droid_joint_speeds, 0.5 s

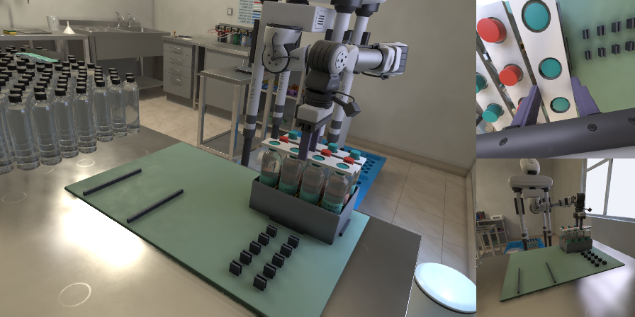R joints -93 98 86 109 -99 -92 73, 607 292 216, -1 0 -100, 100 1 -1, 45. Torso joints 672. Base. Camera 1297 517 513, -77 -47 -43, -56 82 11

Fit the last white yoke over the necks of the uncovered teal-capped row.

[0.11, 0.02, 0.11, -0.10, -0.03, -0.08, 0.00, 0.45, 0.000, 0.000, 0.000, 0.000]
